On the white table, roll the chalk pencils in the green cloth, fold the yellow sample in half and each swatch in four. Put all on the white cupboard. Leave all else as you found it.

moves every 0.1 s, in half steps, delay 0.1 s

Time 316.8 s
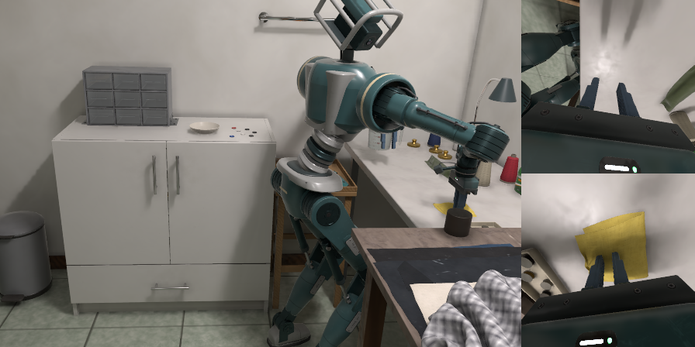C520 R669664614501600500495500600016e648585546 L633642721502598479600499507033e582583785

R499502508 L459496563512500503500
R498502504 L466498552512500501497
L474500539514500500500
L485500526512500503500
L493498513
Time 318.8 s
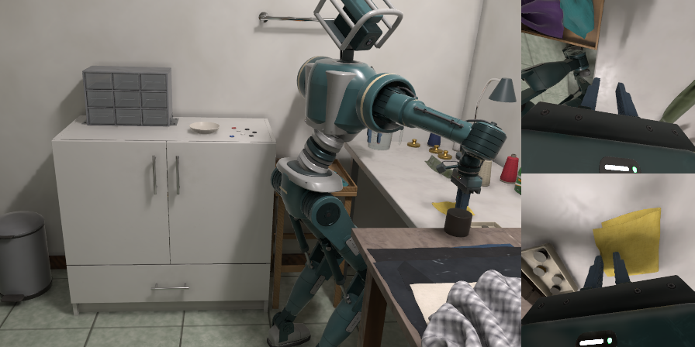C520 R669662608501600500493500600019e644582542 L623641737501600493600500508030e566579788

R501506492
R499510494
R499514494
R500512496
R502508500500500500497
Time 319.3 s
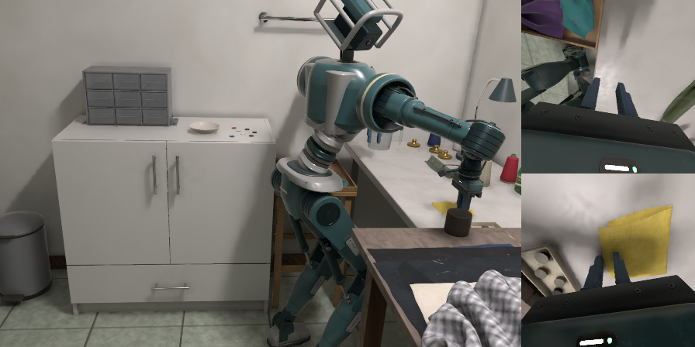C520 R669664606501600500493500600019e642582541 L623641737501600493600500508030e566579788

R502506500500500500509
hold
hold
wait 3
R500506498498500500494
hold
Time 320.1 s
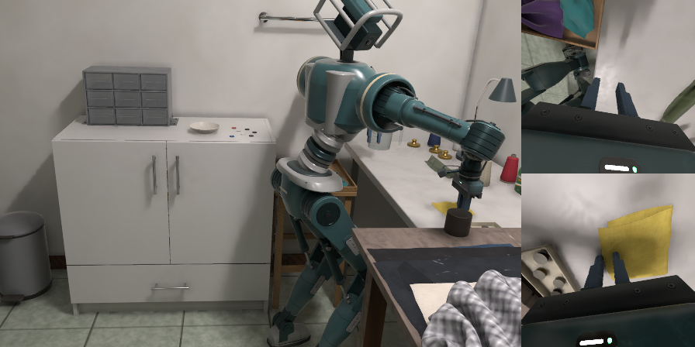C520 R669664606501600501493499600018e642582541 L623641737501600493600500508030e566580788

hold
hold
R500506498500500500495
hold
R500506498498500500497
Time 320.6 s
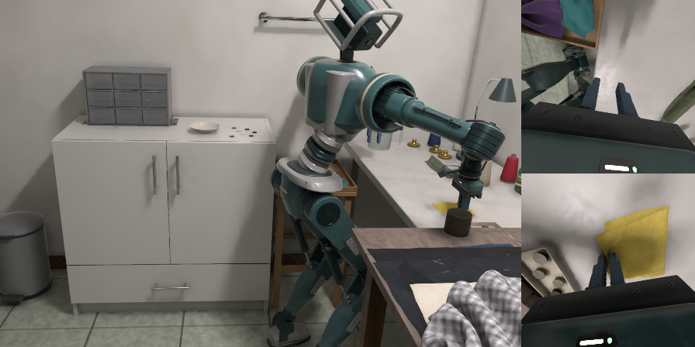C520 R669664606501600501493499600005e642582541 L623641737501600493600500508030e566580788

hold
hold
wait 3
R500498498
R500490500
R501480506
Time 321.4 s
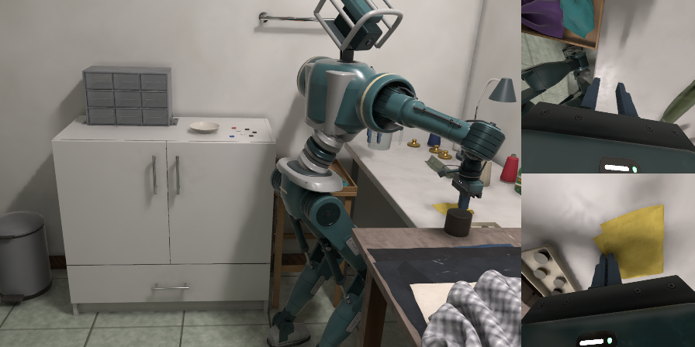C520 R669664606500600500493500600002e642582541 L623641737501600493600500508030e566580788

R499474508
R497476510496500500500
R498478514492500499500
R500478518490500499500
R498478518492500499500
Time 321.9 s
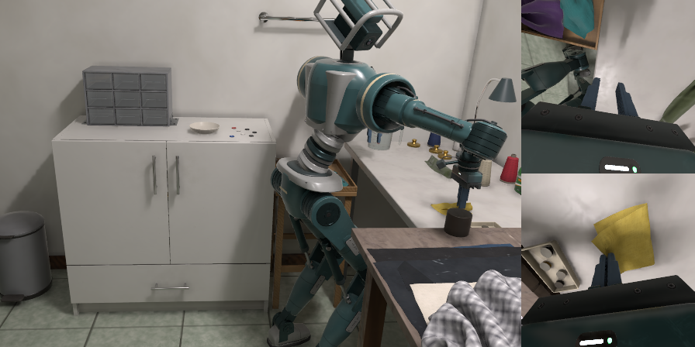C520 R669658609501600496493504600002e644582543 L623641737501600493600500508030e566579788

R496480519492500499500
R498482518490500499500
R500488514490500499500
R499492508492500501500
R498496502496500500500
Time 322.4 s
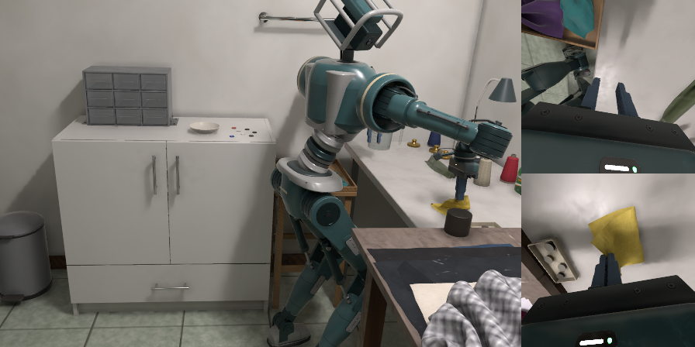C520 R669653614502599488493512599002e651583548 L623641737501600493600500508030e566579788

R500498500498500500500
R500500500
hold
hold
R499494506500496500500
R495486513500492500500
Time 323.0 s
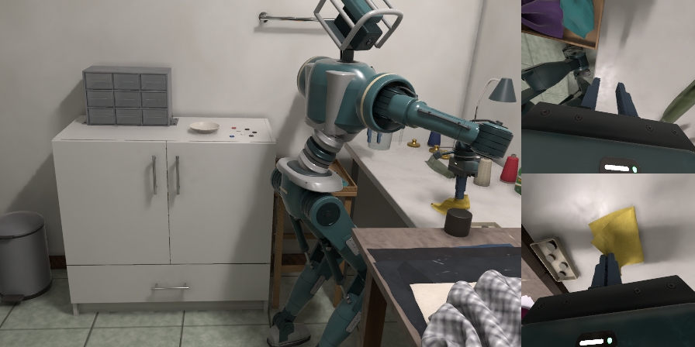C520 R669652614501599486493514599002e652584550 L623641737501600493600500508030e566579788

R494478521500490502500
R493474525500490502500
R491474529500492502500
R492478531500492500500
R493484529
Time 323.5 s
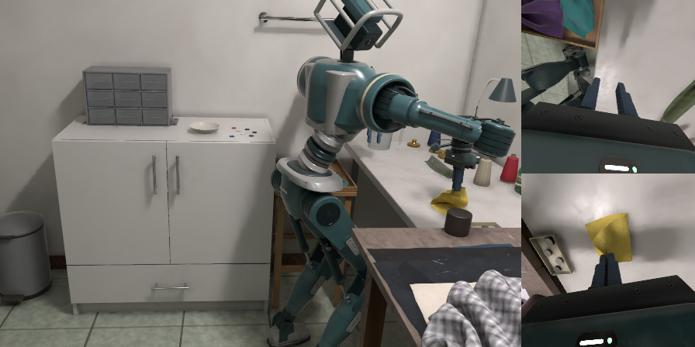C520 R667647620501599487485513598002e656583553 L623641737501600493600500508030e566579788

R493488527
R493492527
R493494527
R495496525e517498526
R495496525e517496526
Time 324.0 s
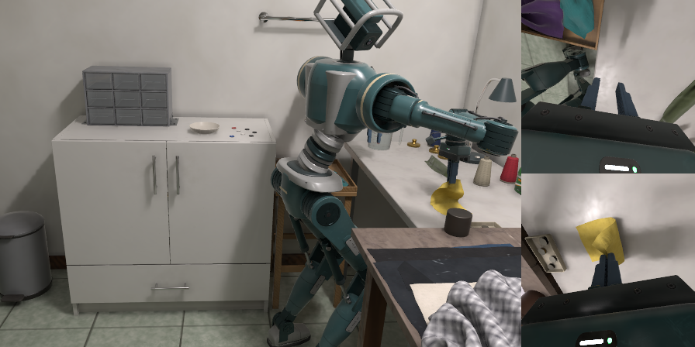C520 R665644627502599487483513598002e661584560 L623641737501600493600500508030e566579788

R495500525
R495504523
R495506523
R497506523
R498504516
